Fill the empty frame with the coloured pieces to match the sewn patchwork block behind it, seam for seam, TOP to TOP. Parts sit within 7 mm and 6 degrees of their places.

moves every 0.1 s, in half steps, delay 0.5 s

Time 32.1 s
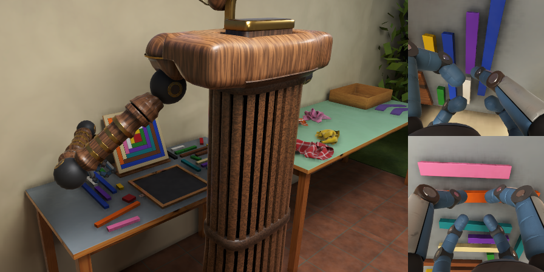C522 R543715702500600500400500505048t500466679i534500678m500534678r466500678e633594717 L373710631502599515501515401015t500500678i534500632m500466633r466500633e390643518

L500518497
R503498497
L497500495
L486500485
L478500480
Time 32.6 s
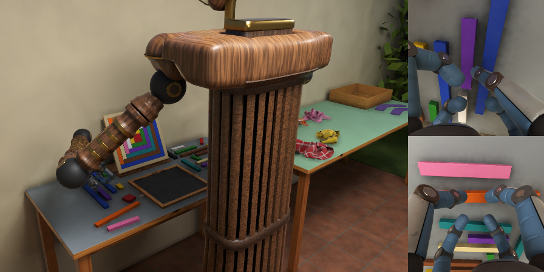C522 R543715702500600500400500505048t500466679i534500678m500534678r466500678e633594717 L372722631511599510502510400015t500500679i534500632m500466632r465500632e390645523

L475500477
L480494480
L491482489
L498466496496502504500
L497452497491508513500
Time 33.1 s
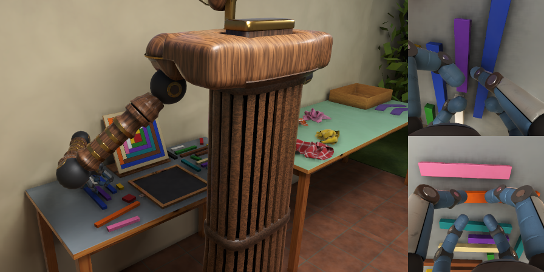C522 R543715702500600500400500505048t500466679i534500678m500534678r466500678e633594717 L370724629512599510501510400014t500500679i534500632m500466632r465500632e391645522

L493450493488512516500
L490458491488510513500
L490472491492508509500
L496488496496504504500
L500496497
